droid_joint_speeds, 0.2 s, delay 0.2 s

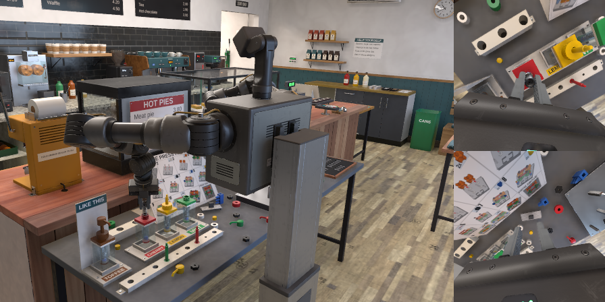R joints 104 33 -123 86 -65 13 -12, 581 -318 272, 0 1 -100, -42 -91 -1, 32. L joints 89 33 -115 120 -55 -25 -49, 467 171 196, 23 -19 -95, -62 -78 0, 18. Torso joints 914. Base. Camera -676 1013 856, 62 -73 -29, -75 -66 3

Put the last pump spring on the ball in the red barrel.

[0.00, 0.00, 0.00, 0.00, 0.00, 0.00, 0.00, 0.71, -0.01, 0.00, 0.00, 0.00, 0.00, -0.01, 0.00, 0.87, 0.000, 0.000, 0.000, 0.00]
